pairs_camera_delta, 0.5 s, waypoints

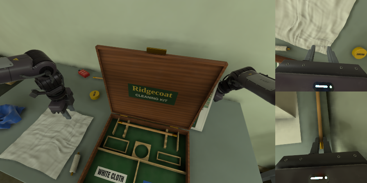R 402 33 807, -36 38 85, 32 -80 50, 12. L -323 103 622, 0 70 72, 0 -72 70, 36. Base. Head 0 46. Camera 621, 0 -70 -72

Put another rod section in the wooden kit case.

R: position x=+3 y=-3 z=-6 rotation rx=+0.1 ry=+0.1 rz=-0.1 grip=-5 | L: position x=+0 y=+0 z=+1 rotation rx=+0.0 ry=+0.1 rz=+0.0 | base forward=+0 left=+0 turn_left=+0.0 | head pan=-0.1 tilt=+0.0
